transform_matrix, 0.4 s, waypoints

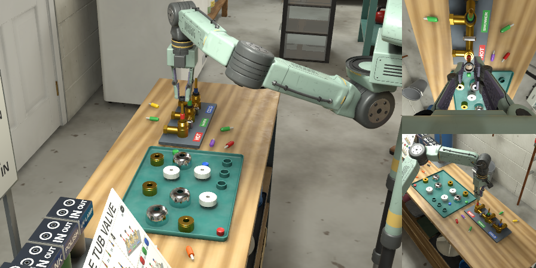R 761 -55 159, 0 0 -100, -99 -16 0, 21. Camera 205 1430 869, 28 -84 -47, -95 -32 1
matrix: 0.157 -0.988 0.000 0.761 -0.988 -0.157 0.001 -0.055 -0.001 0.000 -1.000 0.159; gripper: 0.021

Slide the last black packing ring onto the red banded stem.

matrix: 0.157 -0.988 -0.001 0.762 -0.988 -0.157 0.001 -0.055 -0.001 0.000 -1.000 0.112; gripper: 0.016
